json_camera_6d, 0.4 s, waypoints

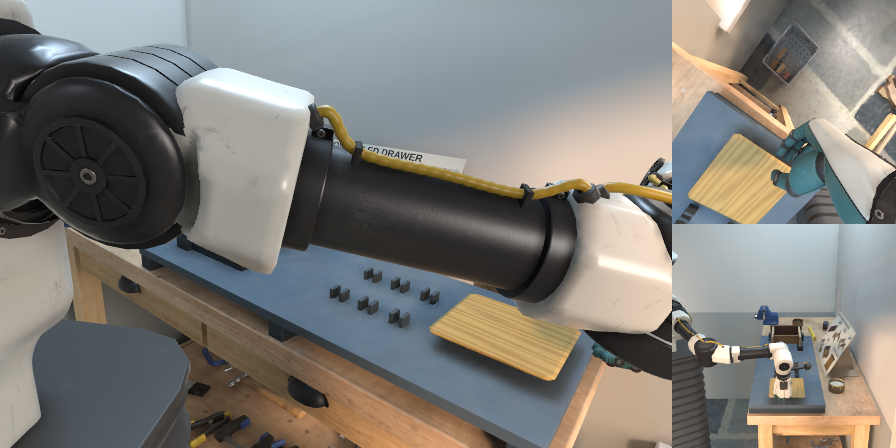R 365 148 636, -67 34 66, 41 91 -6, 21, tips 15 29 125, 21 65 126, 4 65 125, -12 66 122, -28 68 109. Base. Camera 462, 4 -94 -32
{"arm": {"position": [0.365, 0.148, 0.636], "rotation": [0.622, -0.231, 0.748, 0.406, 0.912, -0.056], "gripper": 0.021, "thumb": [0.015, 0.029, 0.125], "index": [0.021, 0.065, 0.126], "middle": [0.004, 0.065, 0.125], "ring": [-0.012, 0.066, 0.122], "little": [-0.028, 0.068, 0.109]}, "base": [0.000, 0.000, 0.000]}

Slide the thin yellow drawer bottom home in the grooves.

{"arm": {"position": [0.350, 0.187, 0.664], "rotation": [0.622, -0.232, 0.748, 0.422, 0.904, -0.070], "gripper": 0.021, "thumb": [0.015, 0.029, 0.125], "index": [0.021, 0.065, 0.125], "middle": [0.004, 0.065, 0.125], "ring": [-0.012, 0.066, 0.122], "little": [-0.028, 0.067, 0.109]}, "base": [0.000, 0.000, 0.000]}
